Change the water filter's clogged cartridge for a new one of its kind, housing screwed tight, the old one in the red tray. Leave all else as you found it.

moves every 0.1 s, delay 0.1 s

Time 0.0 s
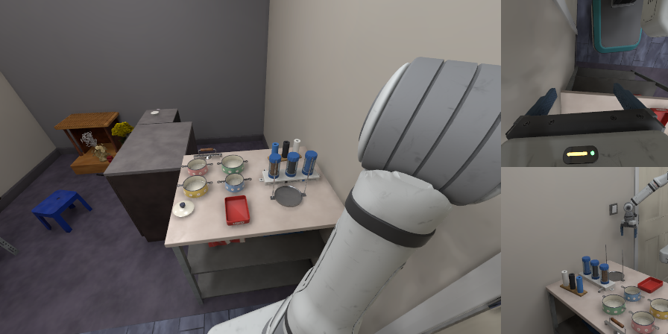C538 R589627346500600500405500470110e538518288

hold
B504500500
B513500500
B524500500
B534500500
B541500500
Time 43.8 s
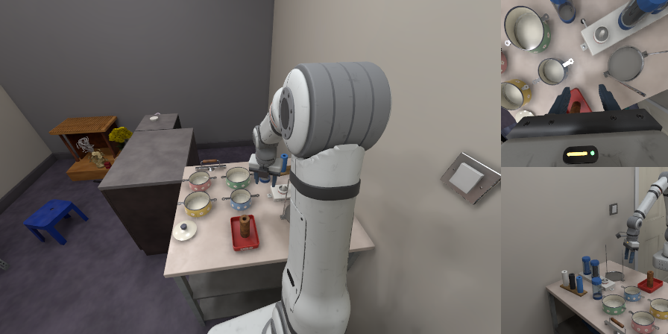C538 R516630393505598517596500472054e521521305

R536505545505507498500
R535505545505507498500
R535504546505507498500
R535504546505506498500
R536505545505506497500
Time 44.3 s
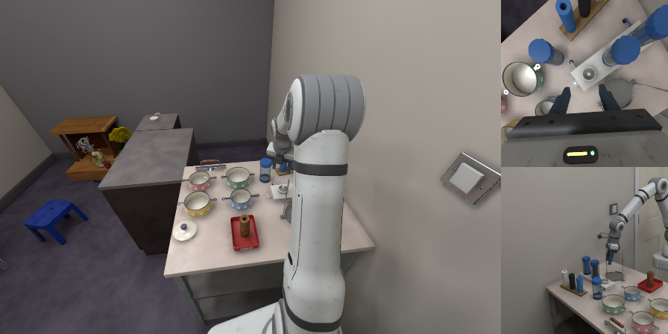C538 R534632417511596524591500459054e526528322

R536505545505505497500
R535504546506505497500
R535504546506505498500
R535504545505504498500
R535504545504503497500
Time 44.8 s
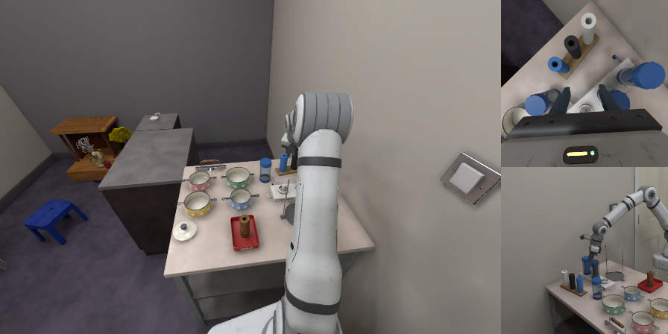C538 R553634441517594531587500451054e532539338

R536504545505503497500
R535505546505504497500
R535505545505504497500
R532508542504503497500
R528510536504502497500
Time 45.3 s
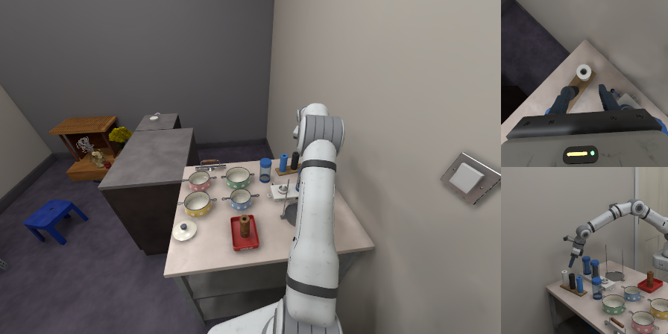C538 R571636465524590536584500445054e540557354

R518510524503501498500
R508509512502500499500
R502505504
hold
hold
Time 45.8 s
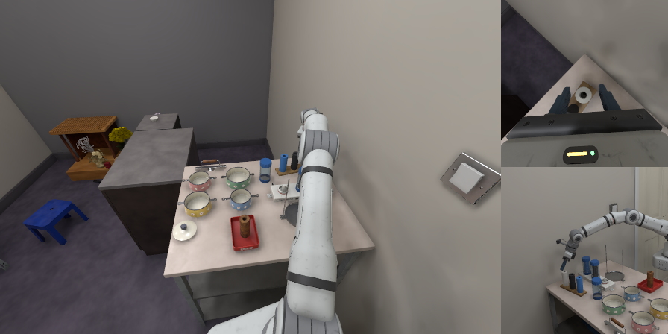C538 R578640474526588539583500444054e544571362

hold
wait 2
R498510501
R497520503
R498528503
R499529501
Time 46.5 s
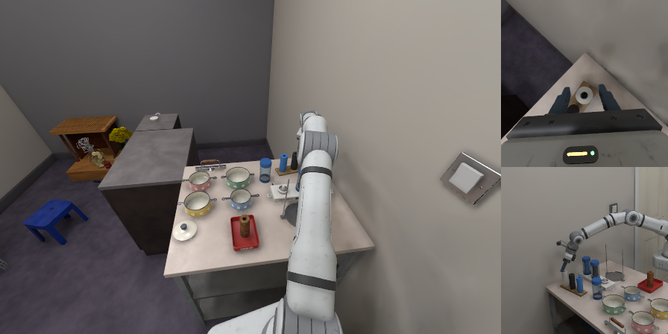C538 R577644474526588539583500444054e544573363

R500526499
R500522500
R500512500
hold
hold
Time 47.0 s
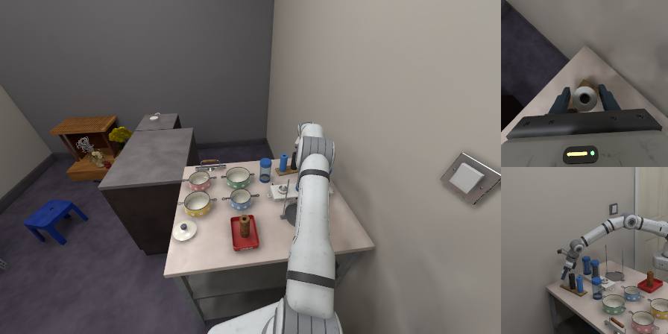C538 R577656474526588539583500444054e544578365

R500500500501500500477
hold
hold
hold
hold
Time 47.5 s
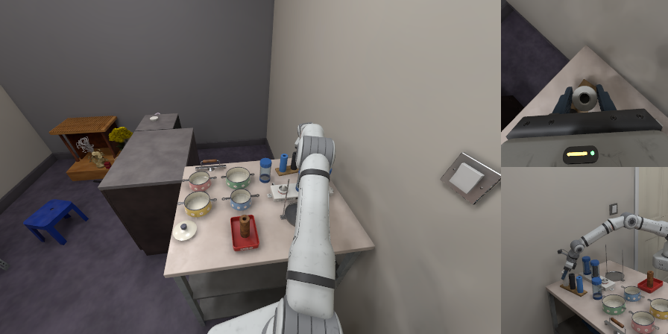C538 R577656475526588540583500444040e544577365

hold
hold
hold
R500487500500501500500
R500473500500503500500
R500459499500505500500
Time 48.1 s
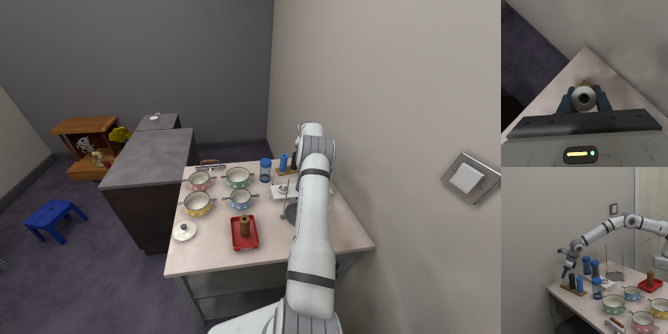C538 R577653474527588539582500443036e544577364

R500453498499507500500
R496451493500507500500
R490455485500506500500
R482470473500505500500
R475486463500505500500
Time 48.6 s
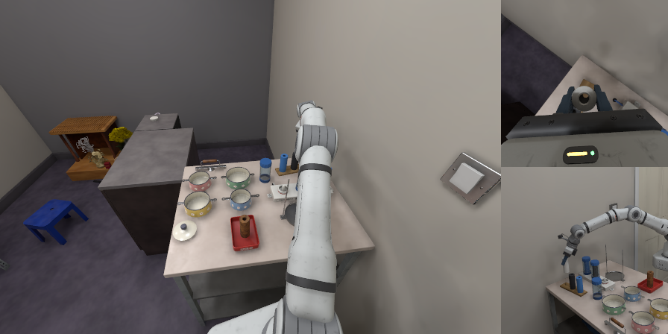C538 R574630470531588536576501435036e541567360

R471498458499505500500
R470502457499504500500
R470505458499504500500
R470505458500504500500
R470505457500503500500
